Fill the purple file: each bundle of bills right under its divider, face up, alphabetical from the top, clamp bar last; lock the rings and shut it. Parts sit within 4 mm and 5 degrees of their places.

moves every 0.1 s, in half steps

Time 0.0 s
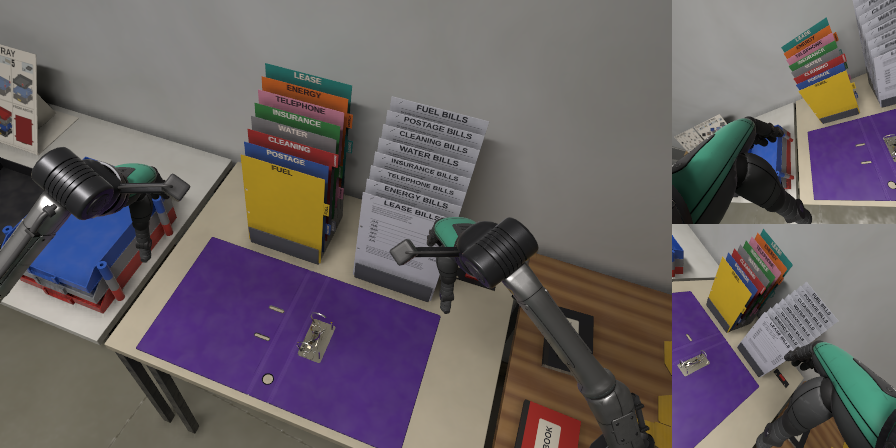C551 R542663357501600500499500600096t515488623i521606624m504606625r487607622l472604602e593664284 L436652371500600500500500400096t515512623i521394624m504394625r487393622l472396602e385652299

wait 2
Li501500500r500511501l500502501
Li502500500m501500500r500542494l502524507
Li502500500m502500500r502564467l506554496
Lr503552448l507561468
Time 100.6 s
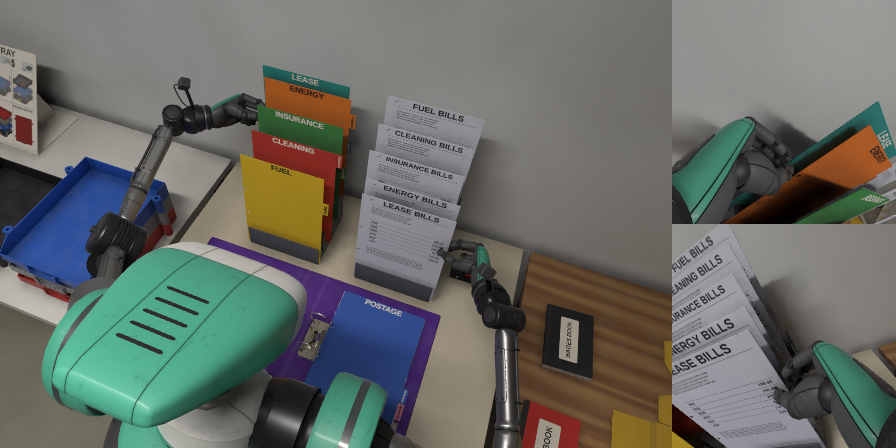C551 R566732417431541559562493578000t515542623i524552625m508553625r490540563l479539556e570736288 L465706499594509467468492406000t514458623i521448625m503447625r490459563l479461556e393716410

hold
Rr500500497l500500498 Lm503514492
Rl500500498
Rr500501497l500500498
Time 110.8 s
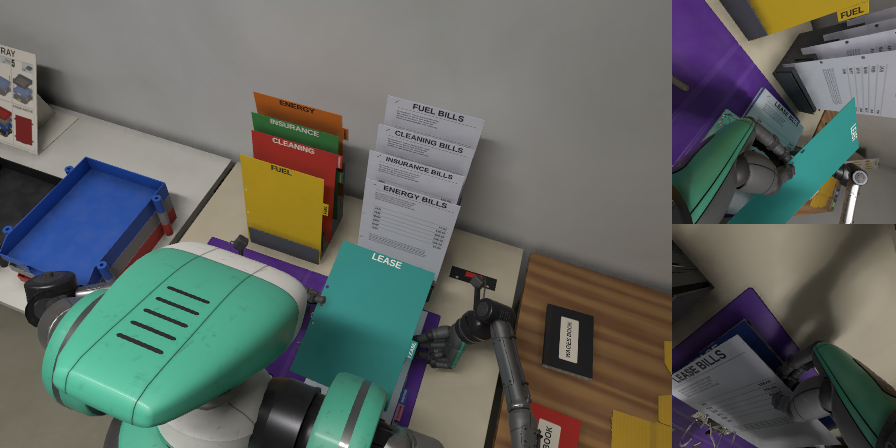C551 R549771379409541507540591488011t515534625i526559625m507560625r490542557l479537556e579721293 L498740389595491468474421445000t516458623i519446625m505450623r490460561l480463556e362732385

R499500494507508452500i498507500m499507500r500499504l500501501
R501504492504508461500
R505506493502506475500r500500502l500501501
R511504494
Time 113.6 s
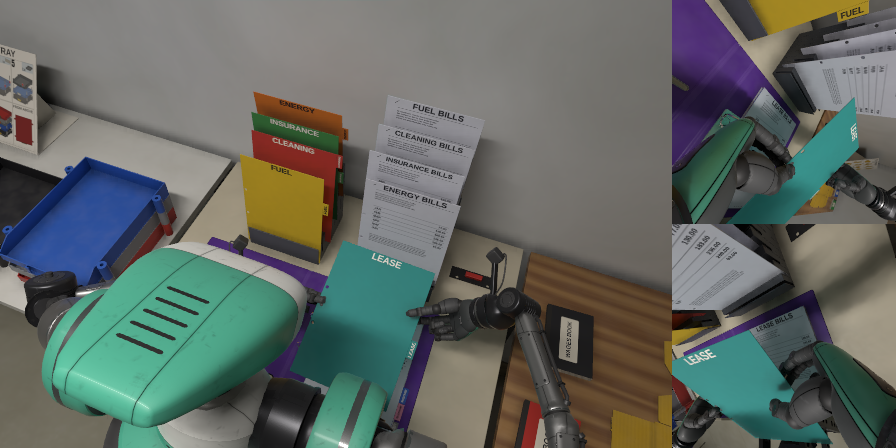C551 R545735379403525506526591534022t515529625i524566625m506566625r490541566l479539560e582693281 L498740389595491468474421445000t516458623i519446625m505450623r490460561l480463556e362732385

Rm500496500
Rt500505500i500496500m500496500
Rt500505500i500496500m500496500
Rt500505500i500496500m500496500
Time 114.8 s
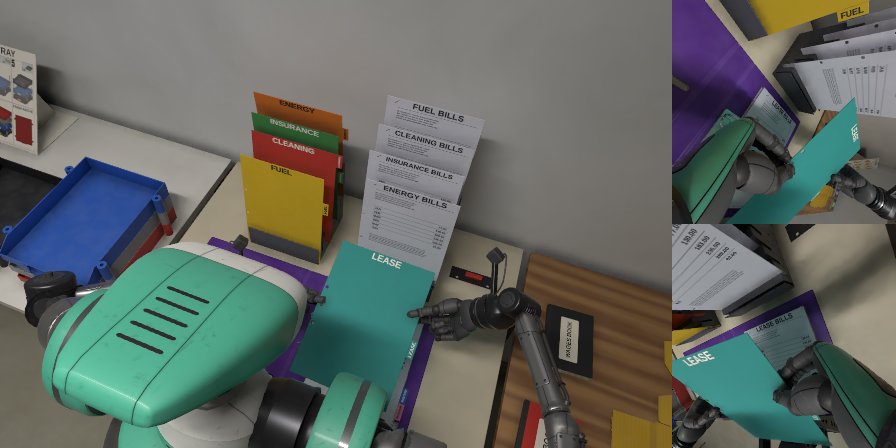C551 R545735379403525506526591534000t515542625i524554625m506554625r490541565l479540559e582693281 L498740389594491468474421445000t516458623i519446625m505450623r490460561l480463556e362732385

Rt504533483i496486493m499485491
Rl502498497
Rt504530484i497485493
hold
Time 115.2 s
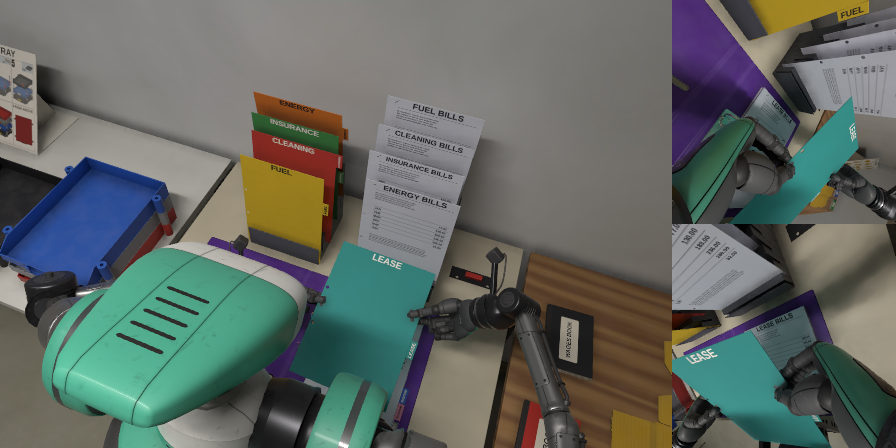C551 R545735379403525506526591534000t514544624i522554625m504554625r490541563l480538556e582693281 L498740389595491468474421445000t517458623i519446625m505450623r490460561l480463556e362732385

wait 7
R500502500 L500502500t501484494i500509497m500506497l499500500
R500506500 L500506500t500498500i500501500m500501500l499500500
R500508500 L498508498t500501500i500499500m500499500l501500500
R500506500 L496506501t500501500i500499500m500498500l501500500
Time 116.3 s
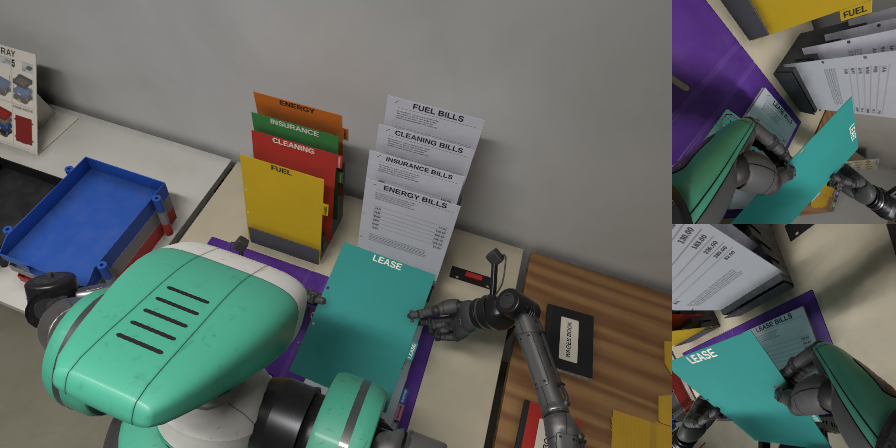C551 R545736379403525506526591534000t514544624i522554625m504554625r490541563l480538556e582693282 L498741389595491469474420445000t516460624i519445626m505449624r490460561l479463556e362732385

R500506500 L487504506t500501499i499498499m500498499
R502506500 L472504516t500501499m500498499
R508510499495500505500 L453502523i499498500m500499500
R516516496487498508500 L441498527t500501500i500499500m500498500
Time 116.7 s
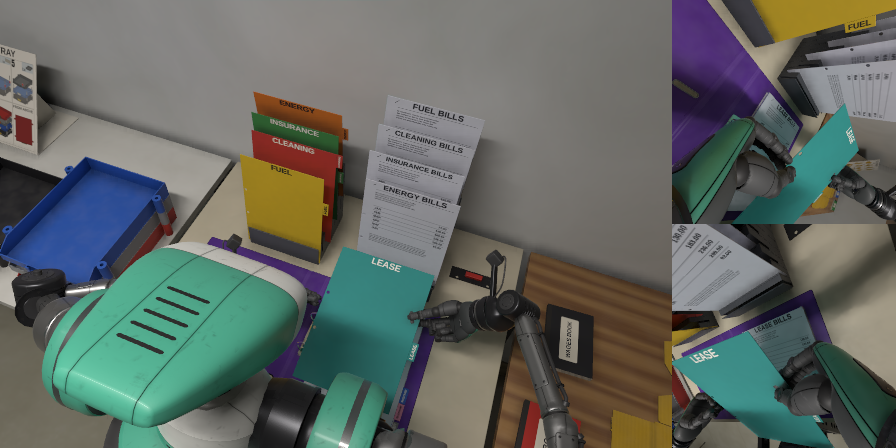C551 R546737379403524506525591533000t514544624i522554625m504553625r490541563l480538556e582695282 L493742392595491469474420445001t516461623i518443625m505447623r490460561l480463556e357727384

R525524494478498513500 L437494526t499502500i502499500m500497501r500500502l500499501
R531530493472498516500 L437490524500502500500t499502501i503500500m501497501
R527534494472498514500 L440486519t499502501m501497502
R518536495477496511500 L442484517t499502501i502500500r500500502l500500501
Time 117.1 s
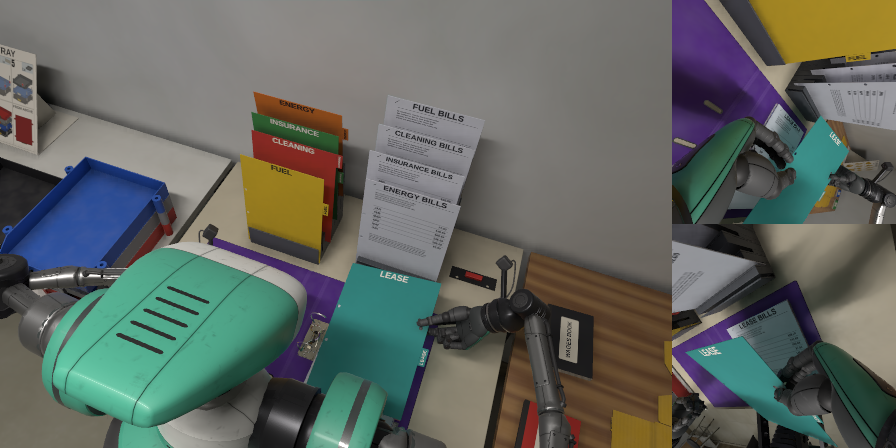C551 R552743378401515501515597517000t514543624i522554625m504553624r490541563l480538556e582708288 L480740396594492468474420445005t516463624i521442625m506444624r490460563l479462557e347709380

R512536496479496509500 L446484514i502500500l500500501
R510536499483498509500 L447486514m500499500r500500502
R506536499484500504500 L449488514r500500502l500499501
R502536502488500504500 L451486513
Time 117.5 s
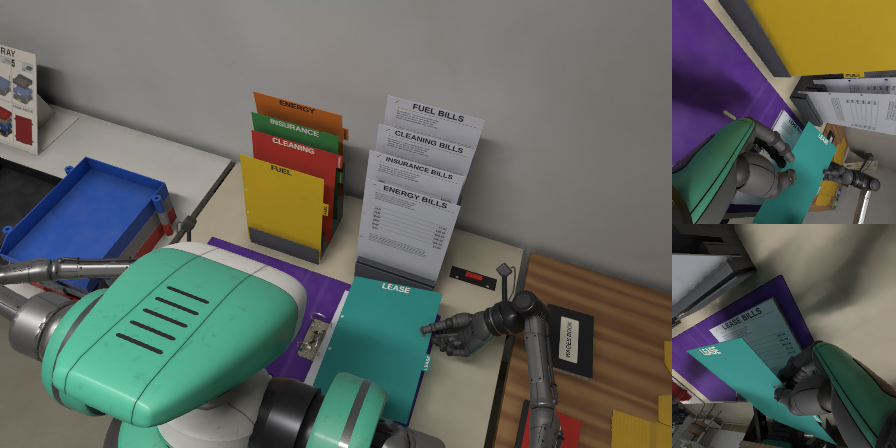C551 R553750377400510498510599505000t514543624i522554625m504553624r490541563l480538556e581716293 L469737400594492468475420445007t515464624i523442625m506442625r490460565l479462558e342696373

R498534502488500502500 L454484515500500500500l500499501
R498534502488500504500 L450484516
R498534502490500501500 L442484517l500500501e484472448
R498530502492500501500 L442482517l500500501e483484444
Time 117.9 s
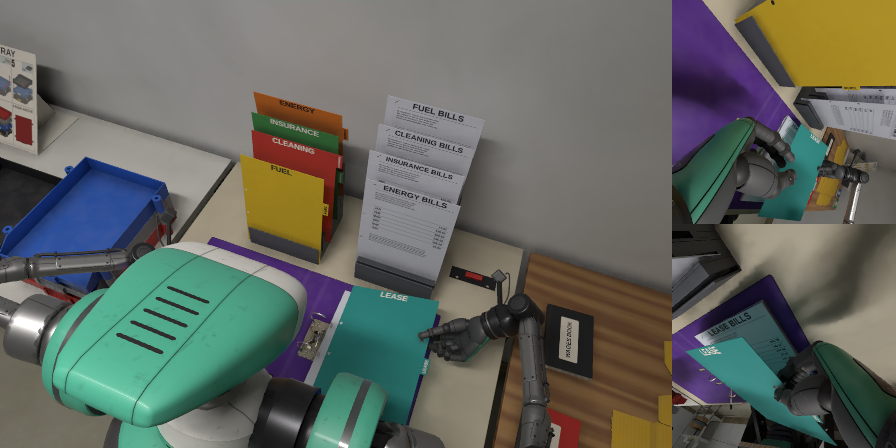C551 R553757378400508497508600497000t514543624i522554625m504553624r490541563l480538556e579721297 L458734403595492469475420445007t515464624i523442625m506442625r490460566l479461559e338687364

R498516500 L463488510e491494465
Le496498488
R500500500 L500500500
hold
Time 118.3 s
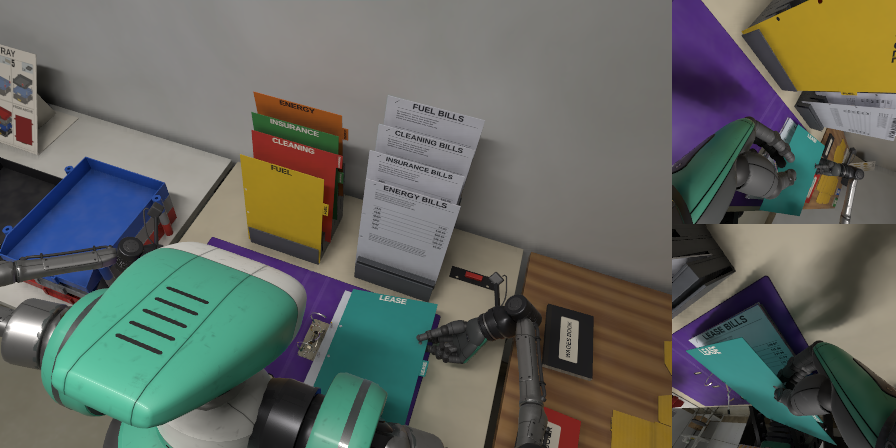C551 R553760378400508497508600495000t514543624i522554625m504553624r490541563l480538556e579722297 L453733404595492468475420445007t515464624i523442625m506442625r490460566l479461560e337686359

hold
R488502504502502502500 L494496513504500499500
R477506510507502503500 L487492532510500502500
R474512512507504505500 L476486556517498506500
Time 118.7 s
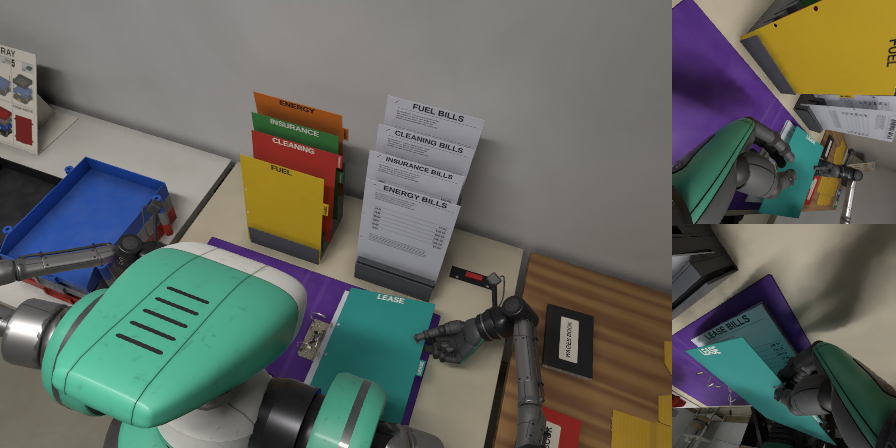C551 R551760379400507498507600497000t514543624i522554625m504553624r490541563l480538556e579722297 L452732407595493468475422443007t515464624i523442625m506442625r490460566l479461560e337687360

R479516511507504503500 L469482575523498507500e501510506
R487518506 L461476593529498506500e501516510
R492518503 L455474606533498507500
R498516500 L452474610534496509500
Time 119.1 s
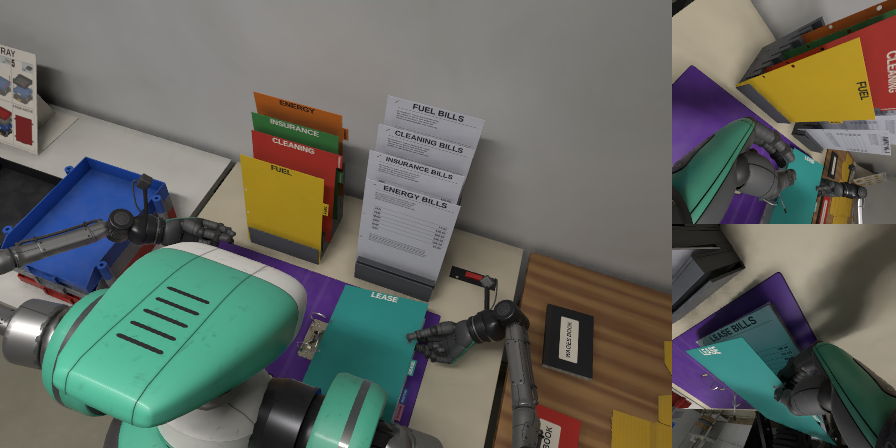C551 R548764380400505499505600499000t514543624i522554625m504553624r490541563l480538556e578724297 L445729425595504469479433428007t515464624i523442625m506442625r490460566l479461560e338689362

R500514500500500498500 L454472610534496509500
R500516500497500496500 L461474603534496509500
R498518500497500494500 L470476594532498509500
R498512500 L485476589532498509500
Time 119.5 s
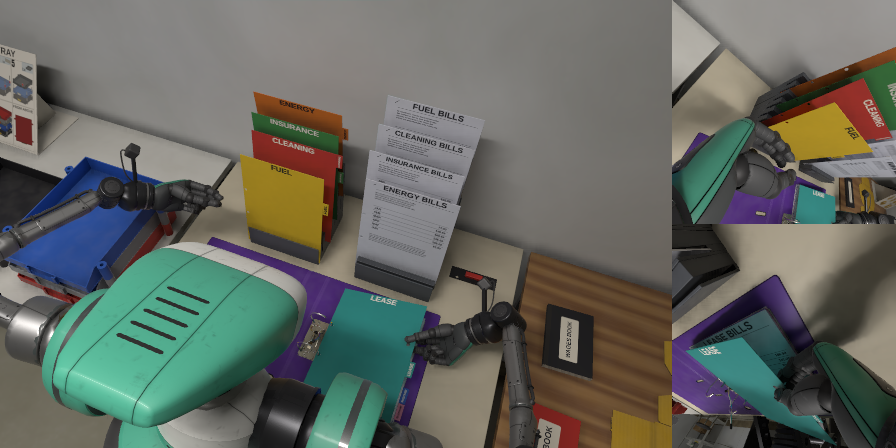C551 R548767381400508499508600498000t514543624i522554625m504553624r490541563l480538556e578725297 L437724446595517473484451414007t515464624i523442625m506442625r490460566l479461560e340692368

L499474589534496509500
L517472586536496509500
L533470586538496508500
R502500500 L546468588542496510500
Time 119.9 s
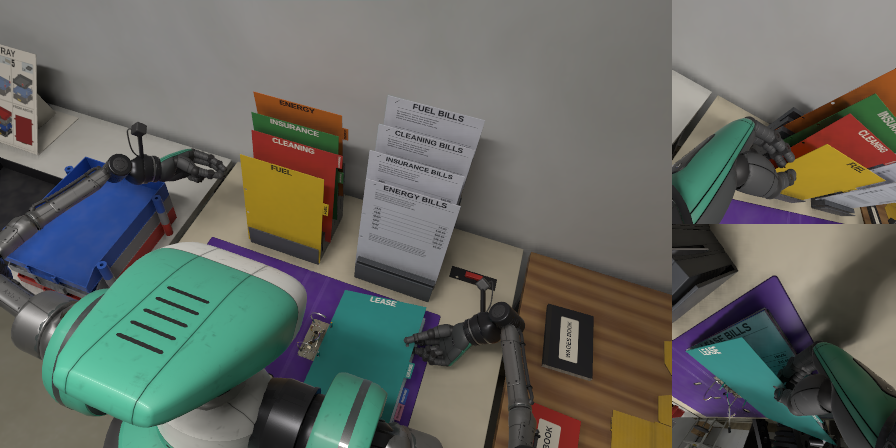C551 R547768381400509499509600498000t514543624i522554625m504553624r490541563l480538556e578725297 L439719465594529480488472405007t515464624i523442625m506442625r490460566l479461560e345698379

L552468591544496510500
L549468586540496510500
L543476572534494509500
L532480552527496506500e534502535
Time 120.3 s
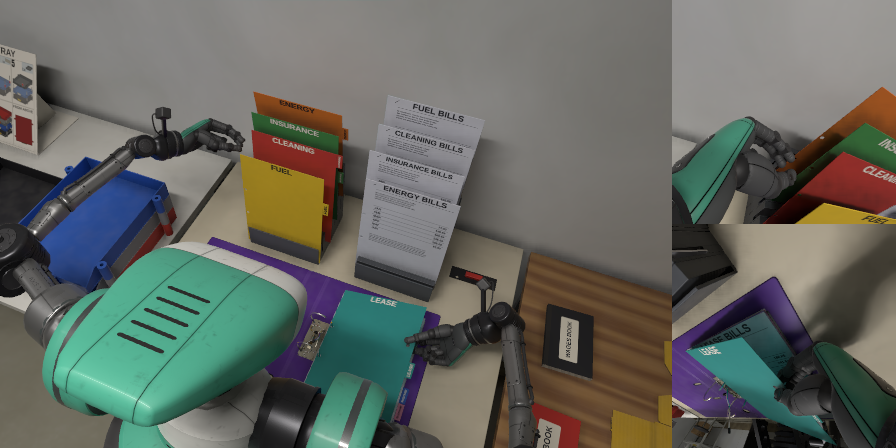C551 R548768381400509499509600498000t514543624i522554625m504553624r490541563l480538556e578726297 L448714482591540491491498400007t515464624i523442625m506442625r490460566l479461560e355703392

L521488533519498503500e524498523
L509492517e512498510
Le505502503
L500502500500498500500
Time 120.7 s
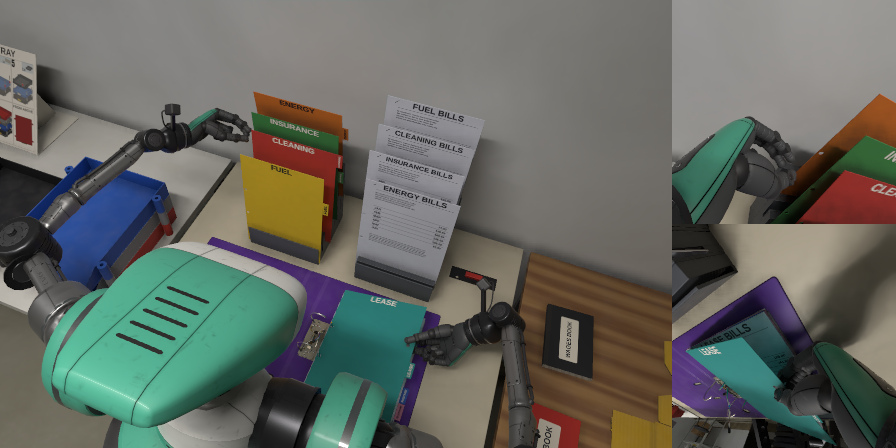C551 R548768381400509499509600498000t514543624i522554625m504553624r490541563l480538556e578725297 L451712487591542495492506401007t515464624i523442625m506442625r490460566l479461560e358703395

L502500498
hold
hold
R500498498499500496500t503523489i498489495m501489494l500499500
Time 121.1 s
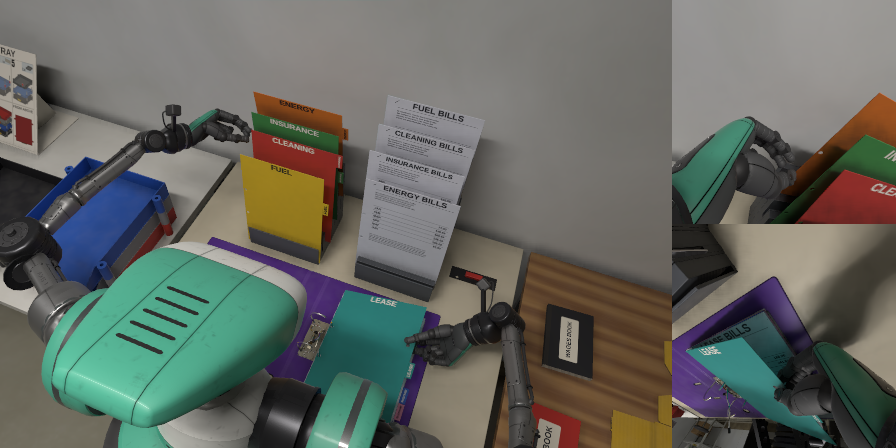C551 R548768381400508499509600498000t514543624i522554625m504553624r490541563l480538556e578725297 L451712487591542496492506401007t515464624i523442625m506442625r490460566l479461560e358703395

R498498498500502488500t501508497i499496498m500496498l500499500
R498500498499506480500t500499500i500501500m499500500l500501500
R500502498498508472500t500499500m499501500l500501500
R503508495499510464500t500499500i500502500m500502500
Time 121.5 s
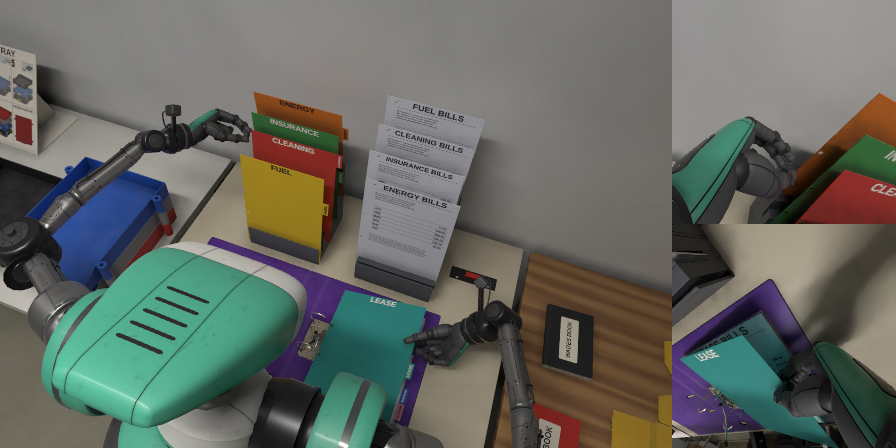C551 R548769381402521503521598497000t514541624i522555625m504554625r490541563l480538556e579722295 L451712487591542496492506401007t515464624i523442625m506442625r490460566l479461560e358703395

R507510493498512458500t500499500i500503500m500503500
R509510491497514454500t500498500i500503500l501500500
R509508491497514454500m499502499
R507506491498512458500i500499500
